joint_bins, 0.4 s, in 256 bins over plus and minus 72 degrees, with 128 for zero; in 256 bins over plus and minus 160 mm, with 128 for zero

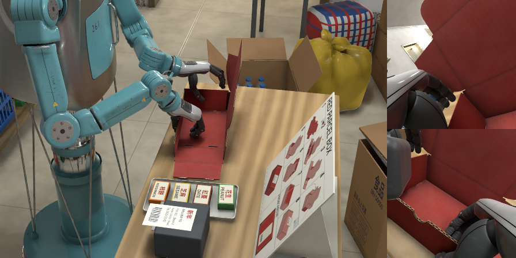R joints 14 20 -35 113 21 -74 36, 394 -67 23, -20 27 -94, 97 21 -15, 31, tips 15 24 125, 21 70 125, 4 69 125. L joints 22 14 -63 107 136 96 -90, 448 97 70, 47 11 -88, -75 -49 -45, 61, tips 16 -6 124, 21 -82 125, 4 -82 125. Torso joints 327. Base. Camera 711 -1530 1020, -16 82 -55, 98 19 0

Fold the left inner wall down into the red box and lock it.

128 128 128 128 128 128 128 103 128 128 128 128 128 128 128 128 128 134 129 124 130 134 127 108 158 127 126 128 128 128 128 128 128 128 128 128 128 128
